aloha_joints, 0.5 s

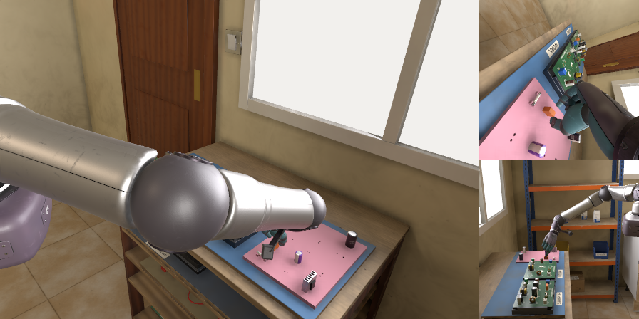R joints 47 94 61 70 -30 46 -130, 624 -1 859, 45 16 -88, -34 94 0, 13, tips 16 27 124, 15 67 126, 6 43 74, -10 41 67, -21 39 59. Torso joints 826. Camera 215 -527 1407, 43 78 -45, 89 -46 6
[0.823, 1.644, 1.071, 1.230, -0.527, 0.803, -2.278, 0.14, 0.016, 0.027, 0.124, 0.015, 0.067, 0.126, 0.006, 0.043, 0.074, -0.010, 0.041, 0.067, -0.021, 0.039, 0.059, 0.826]

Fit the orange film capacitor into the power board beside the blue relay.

[0.807, 1.681, 1.066, 1.187, -0.530, 0.813, -2.308, 0.13, 0.016, 0.026, 0.124, 0.015, 0.066, 0.126, 0.006, 0.043, 0.074, -0.010, 0.041, 0.066, -0.021, 0.040, 0.059, 0.826]
